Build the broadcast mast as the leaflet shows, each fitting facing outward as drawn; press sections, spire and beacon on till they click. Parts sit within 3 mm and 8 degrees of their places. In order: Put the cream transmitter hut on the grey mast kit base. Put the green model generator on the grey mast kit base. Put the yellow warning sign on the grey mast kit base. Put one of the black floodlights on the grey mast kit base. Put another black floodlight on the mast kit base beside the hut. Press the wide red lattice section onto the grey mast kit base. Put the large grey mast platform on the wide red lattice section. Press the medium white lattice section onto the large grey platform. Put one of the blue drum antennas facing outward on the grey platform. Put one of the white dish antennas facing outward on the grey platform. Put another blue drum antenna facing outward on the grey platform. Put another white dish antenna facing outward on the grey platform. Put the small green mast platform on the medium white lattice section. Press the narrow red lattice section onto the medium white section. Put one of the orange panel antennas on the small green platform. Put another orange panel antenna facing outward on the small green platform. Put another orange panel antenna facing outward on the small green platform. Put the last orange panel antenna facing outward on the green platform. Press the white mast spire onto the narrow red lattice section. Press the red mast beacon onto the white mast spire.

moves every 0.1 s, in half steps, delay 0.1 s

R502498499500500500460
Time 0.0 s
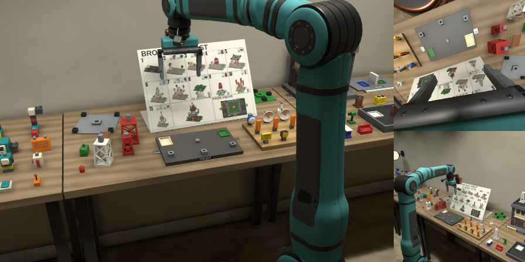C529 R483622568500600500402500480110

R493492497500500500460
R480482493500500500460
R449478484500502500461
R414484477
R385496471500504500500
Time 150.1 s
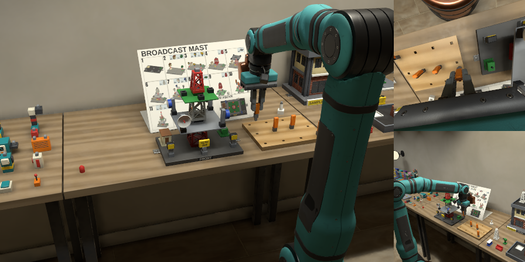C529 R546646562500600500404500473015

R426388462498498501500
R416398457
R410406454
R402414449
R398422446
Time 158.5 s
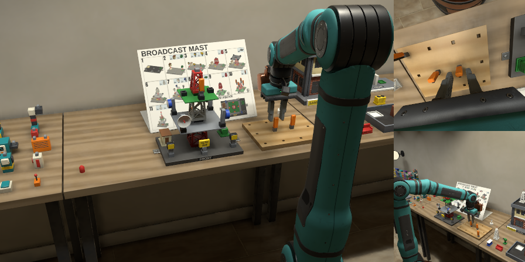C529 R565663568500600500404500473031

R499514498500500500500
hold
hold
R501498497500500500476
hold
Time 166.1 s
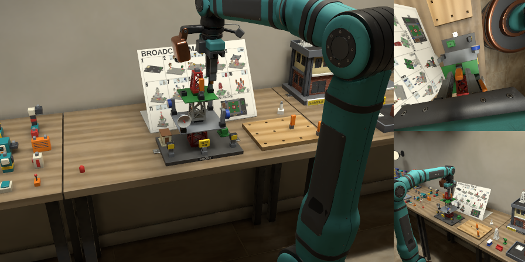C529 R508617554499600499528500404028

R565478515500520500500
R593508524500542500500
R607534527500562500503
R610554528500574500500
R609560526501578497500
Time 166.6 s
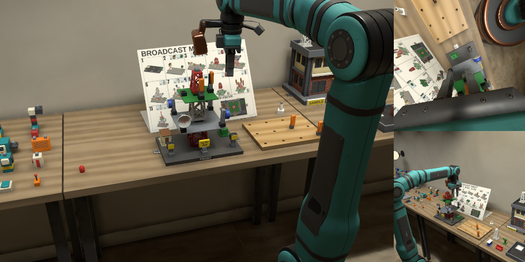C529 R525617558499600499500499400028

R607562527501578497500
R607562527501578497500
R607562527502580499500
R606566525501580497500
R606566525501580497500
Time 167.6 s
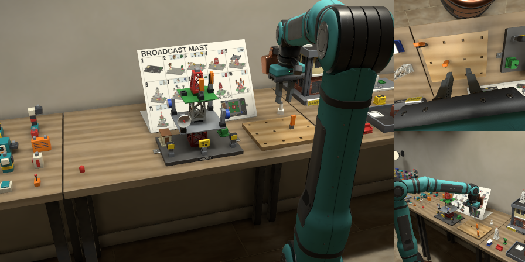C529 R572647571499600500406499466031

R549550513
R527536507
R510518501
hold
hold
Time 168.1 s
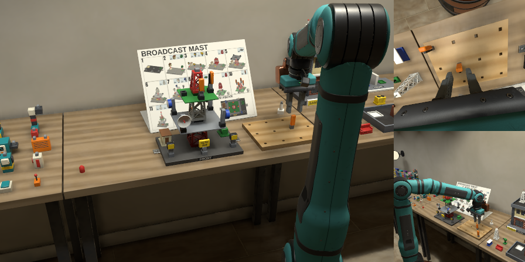C529 R581657573500600500403500475031

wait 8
R499498498
hold
R499502498
R499512498500498500500
R498526497500496500500
R499534498
R499536498
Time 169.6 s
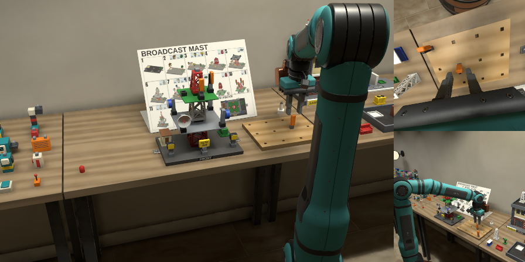C529 R581659573500600500404500474031

R499530498
R499520498
R499510498
hold
hold
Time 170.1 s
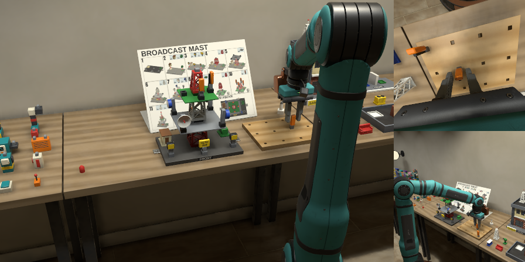C529 R581665573500600500404500473031

R499498498500500500476
hold
hold
hold
hold
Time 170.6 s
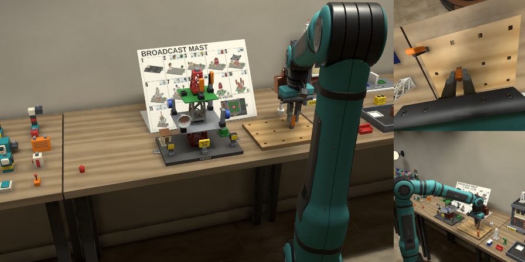C529 R581666573500600500404500473015

hold
R499478498
R499456498
R496420498502502499500
R491394496502506499500
R479374492500514500500
R468366489500524500500
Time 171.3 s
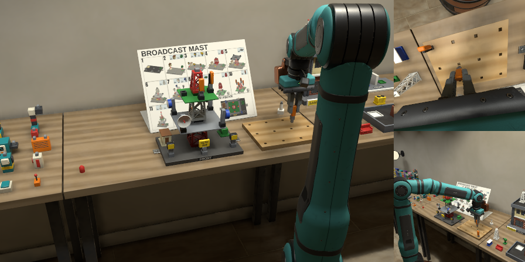C529 R580654573500600500403500475015

R454368485500532500500
R446372483500540500500
R435378481500542500500
R429382479498544501500
R421388477498544501500
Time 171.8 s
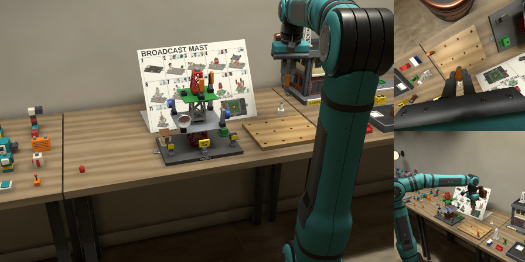C529 R570624570501600500400501500015

R417392477498544501500
R412396473500544500500
R407400474501542502500
R404406471501542502500
R399410472499544503500
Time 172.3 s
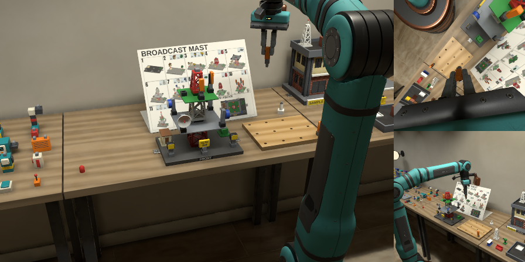C529 R551600565501600500406501534015

R395416469498544501500
R393420468498544501500
R387428467498544501500
R383436467498544501500
R377452466498544501500
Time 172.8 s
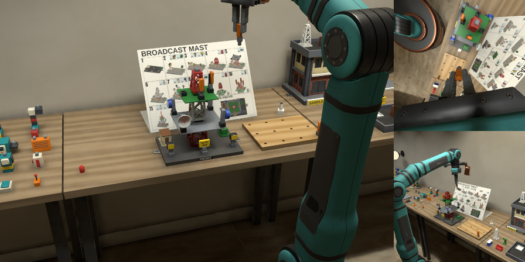C529 R526581558501600500424501565015

R375472465500542500500
R375506465501542502500
R382538466501544502500
R402576472499542503500
R425604479498540501500
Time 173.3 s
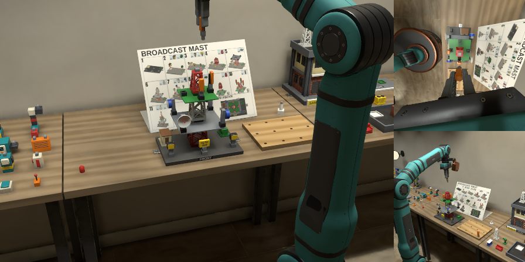C529 R498577551501600500451500587015

R450624486498532501500
R469628491498522501500
R484612493501512502500
R492592495501506502500
R498566497
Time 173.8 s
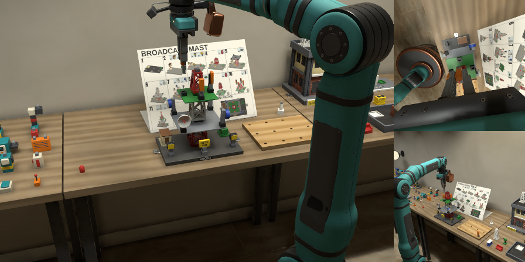C529 R486603548501600499472501596015

R502546499
R502524499
hold
hold
hold
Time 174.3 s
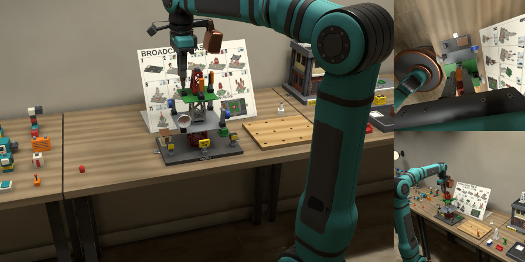C529 R485614547500600499473501596015

hold
hold
R504498500
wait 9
R503500498
R502504496503498501500
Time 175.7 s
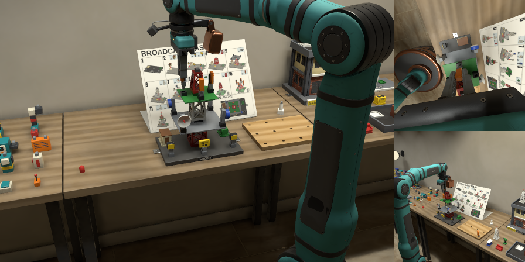C529 R486614548500600499473501596015

R502508496
R501506497
R502504499
R502502499
R502502499
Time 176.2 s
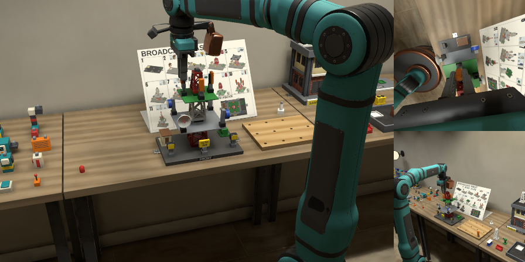C529 R486615547500600501472500596015

R502502499
R502506499
R502508499
R502510499
R503510498
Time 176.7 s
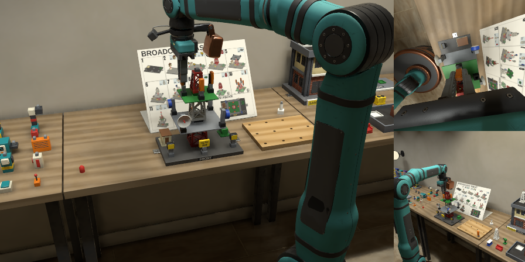C529 R486617548500600501472499596015

hold
hold
hold
R501498497500500500513
hold
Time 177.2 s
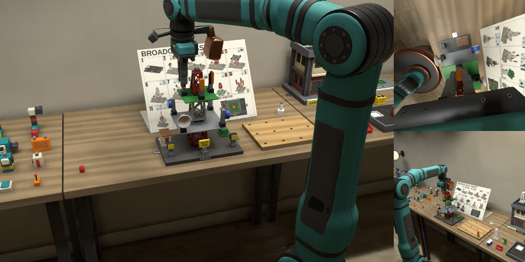C529 R486618547500600501472499596015

hold
hold
R502498499
hold
hold
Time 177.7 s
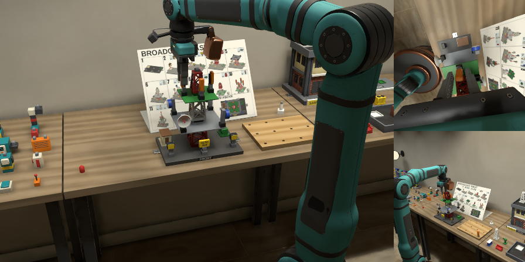C529 R486619547500600501472499596028

hold
hold
R502494499
R502476499
R504454500
R519422500500504500500
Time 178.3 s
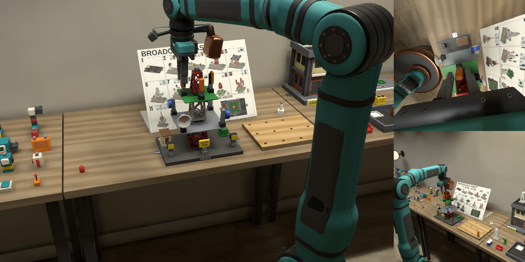C529 R486616548500600501472500596028

R539404503500512500500
R577420508500524500500
R611456511500538500503
R634498514500548500500
R638522513500554500500
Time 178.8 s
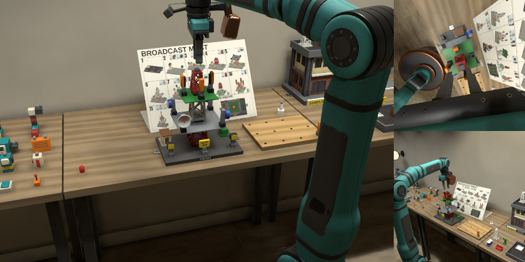C529 R501602549500600500489500599031

R634540514500558500500
R632550515500558500500
R629554514500558500500
R629558514499558498500
R627560513501558497500
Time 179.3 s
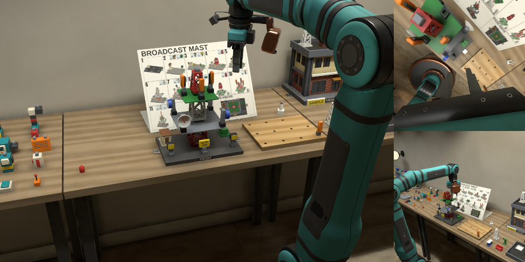C529 R531611553499600500533500594031

R627564513501558497500
R625568514501558497500
R625570514499558498500
R622570513499558498500
R621570512500558500500
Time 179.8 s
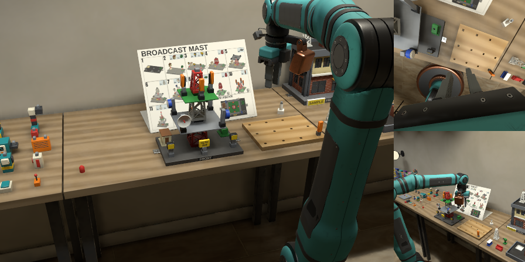C529 R559626556499600500572501570031

R621572512502558499500
R621576512501558497500
R619578513501552497500
R615578513499542498500
R602574511499528498500
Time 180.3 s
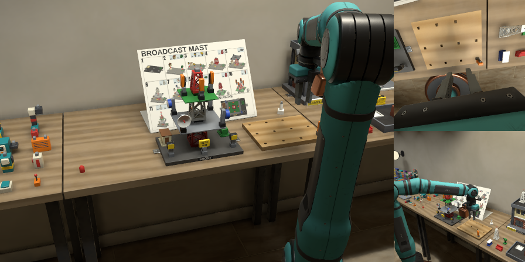C529 R586643559499600500595501533031

R586566507
R558552503501506497500
R533536501
R513518499
hold
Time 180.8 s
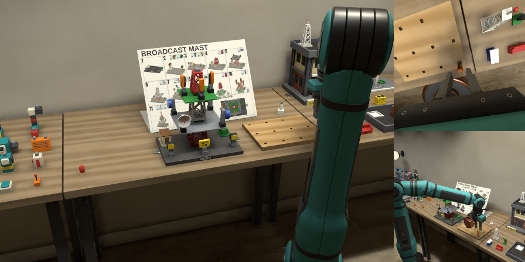C529 R602656561499600500597501523031

hold
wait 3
R497500499
hold
hold
hold
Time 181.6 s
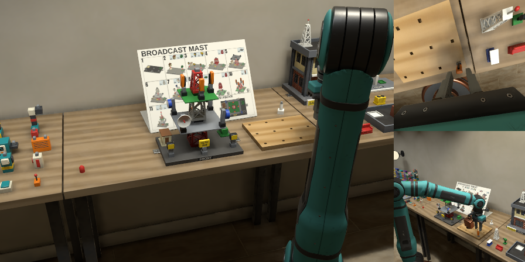C529 R602657561500600500597500523031

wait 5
R498508497500496500500
R498520497500492500500
R499532498
R500536500500496500500
R499532498
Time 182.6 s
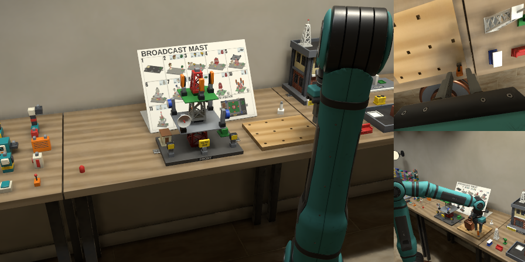C529 R602661561500600500596500527031

R498524497
R499514498
hold
hold
R499498498
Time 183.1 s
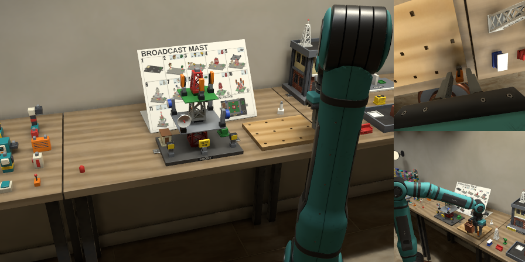C529 R602666561500600500596500527031

R499498498500500500476
hold
hold
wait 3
R499478498
R496454498
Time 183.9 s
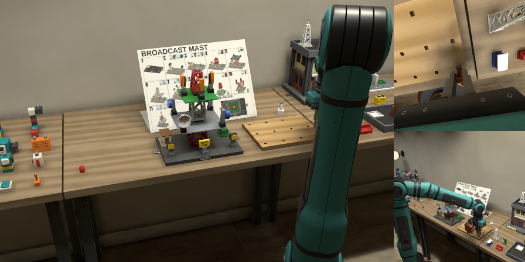C529 R601666561500600500596500527015

R485420498502492499500
R468398498502480499500
R448388498500458500500
R429394498500438500500
R417404498500422500500
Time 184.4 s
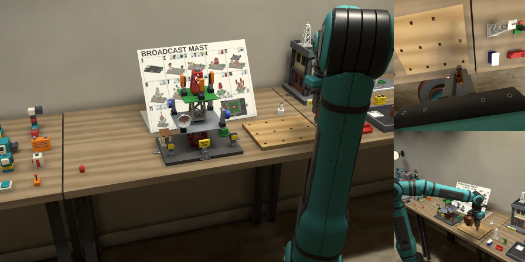C529 R597649561500600500592500538015

R413414498500414500500
R411420499500410500500
R408424499499410503500
R406426498499410503500
R404428499501410502500
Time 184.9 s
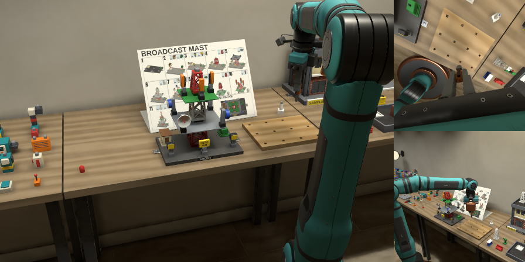C529 R577629561501600500548500588015

R401432498501410502500
R401432498501410502500
R400436499501408502500
R400438499501408502500
R397442499498410501500
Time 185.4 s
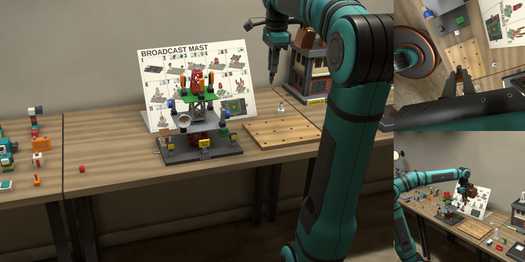C529 R555613561500600500478500598015

R394444498498410501500
R392448499499410503500
R392450499501410502500
R391456500501410502500
R388464499501410502500
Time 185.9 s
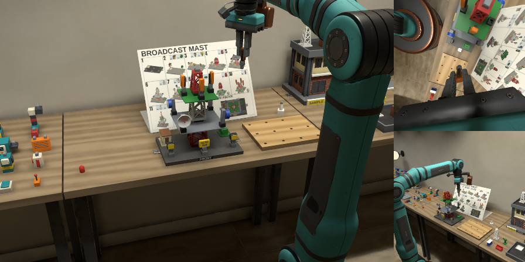C529 R530601561500600500418500558015

R385476499499410503500
R385490499498412501500
R388520499498422501500
R395550500499436503500
R425576498499458503500
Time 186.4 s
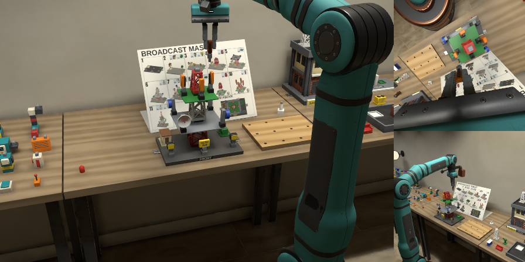C529 R504597561501600500400501491015

R455584499499478503500
R484570500
R496546500
R502522499
hold
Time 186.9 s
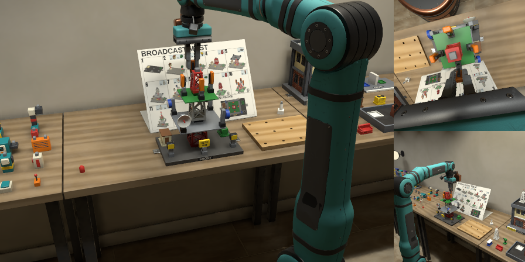C529 R493612562500600499404499472015

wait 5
R503496498
hold
hold
R502498499
hold
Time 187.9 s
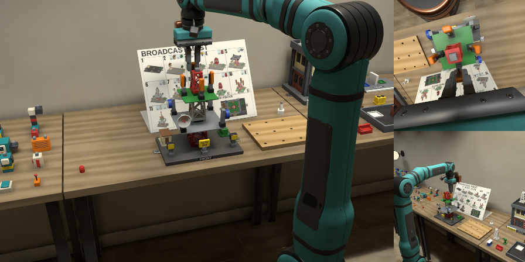C529 R493614562499600499404499472015

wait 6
R502498499502500499500
R504502500503498498500
R504506500
R503508498
hold
R501504497
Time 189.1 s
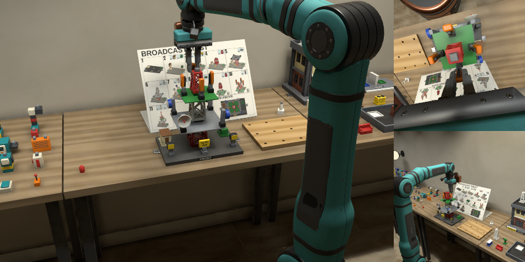C529 R494615562500600501404501471015

R502502499
R502502499
R502504499
R502506499
R502510499
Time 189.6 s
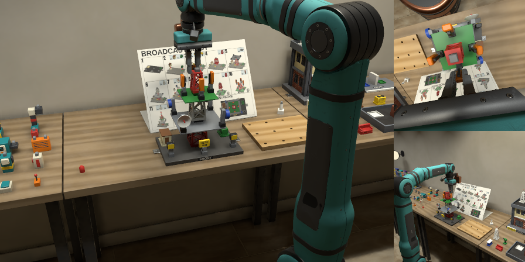C529 R494616562500600500404501471015

R502510499
R502508499
hold
hold
hold
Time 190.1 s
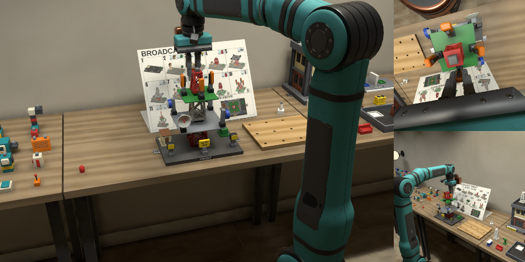C529 R494618562500600500404500471015

R501498497500500500513
hold
hold
hold
hold
hold
